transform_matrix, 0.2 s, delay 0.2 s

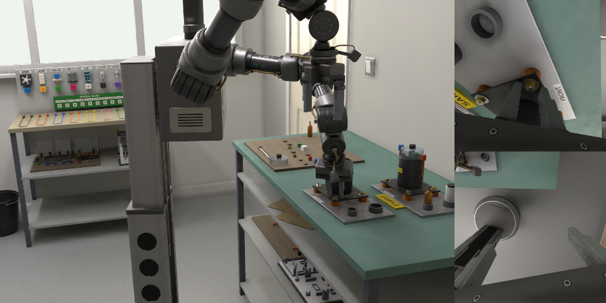R 390 -302 392, 0 0 -100, 50 -87 0, 110. L 485 20 49, 12 32 -94, -93 36 1, 27. Base. Camera 199 -1598 666, -4 96 -28, 100 3 -3
right matrix: 0.867 0.497 0.001 0.390 0.497 -0.867 -0.001 -0.302 0.001 0.001 -1.000 0.392; gripper: 0.110
left matrix: -0.337 -0.934 0.117 0.485 -0.877 0.357 0.321 0.020 -0.342 0.006 -0.940 0.049; gripper: 0.027
base: 0.000 0.000 0.000

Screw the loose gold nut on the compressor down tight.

right matrix: 0.867 0.498 0.002 0.389 0.498 -0.867 -0.001 -0.301 0.001 0.002 -1.000 0.392
left matrix: 0.024 -1.000 -0.012 0.484 -0.937 -0.027 0.348 0.019 -0.349 0.003 -0.937 0.049; gripper: 0.000
